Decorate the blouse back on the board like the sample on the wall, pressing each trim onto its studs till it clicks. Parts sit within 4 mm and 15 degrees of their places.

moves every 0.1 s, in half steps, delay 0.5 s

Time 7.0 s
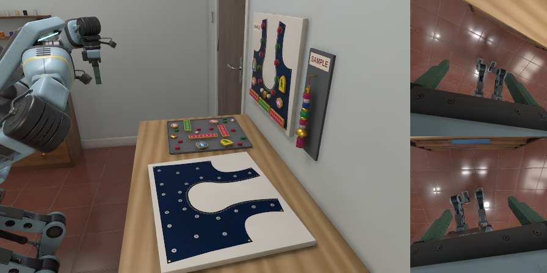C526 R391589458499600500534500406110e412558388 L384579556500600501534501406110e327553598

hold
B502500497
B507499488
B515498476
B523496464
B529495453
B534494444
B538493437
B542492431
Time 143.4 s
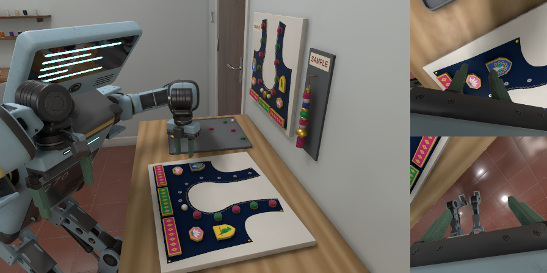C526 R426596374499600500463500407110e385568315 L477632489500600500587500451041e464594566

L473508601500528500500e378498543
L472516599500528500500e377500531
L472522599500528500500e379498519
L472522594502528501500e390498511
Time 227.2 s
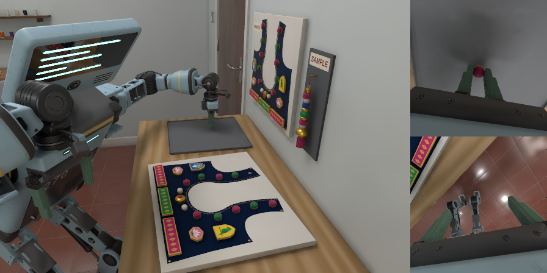C526 R426596374499600500463500407110e385567315 L506639572500600500515500401021e430591587

L531502400
L531500400e565502458
L531500398
L533498399
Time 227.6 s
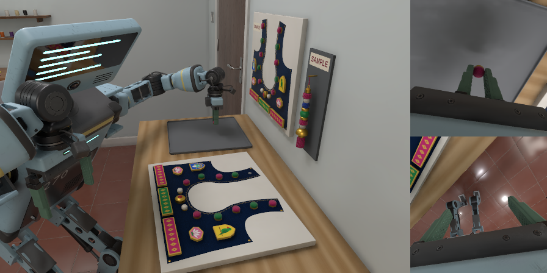C526 R426596374499600500463500407110e385567315 L511631556500600500515500401021e440592583

L531500400
L531500400500500500500
L531500400
L531500400
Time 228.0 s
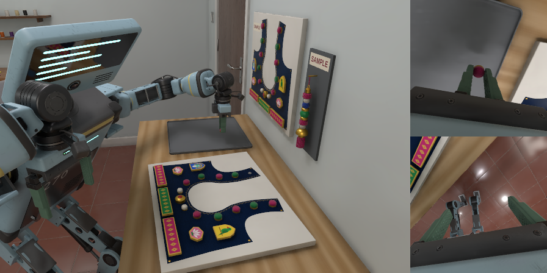C526 R426596374499600500463500407110e385567315 L518631531500600500515500401021e458593572

L531500400
L531500398e544490419
L531500400
L529498410
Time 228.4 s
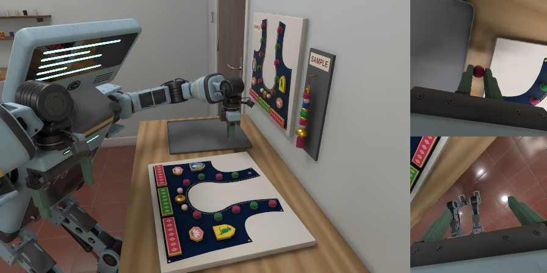C526 R426596374499600500463500407110e385567315 L525631508500600500515500401021e472595557

L523500423
L518500440
L512500460
L507500479
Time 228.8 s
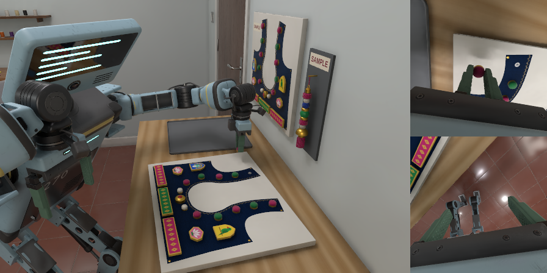C526 R426596374499600500463500407110e385567315 L532631486500600500515500401021e482593539

hold
hold
hold
L502526501
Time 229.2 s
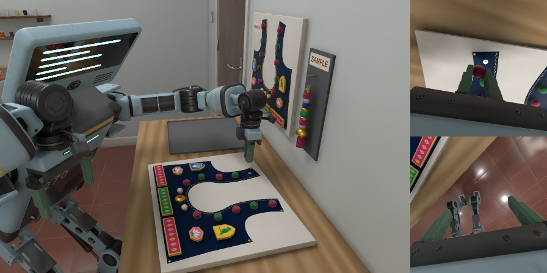C526 R426596374499600500463500407110e385567315 L536631471500600500515500401021e486593527

L502548501
L501546503
L502532501
L500520500
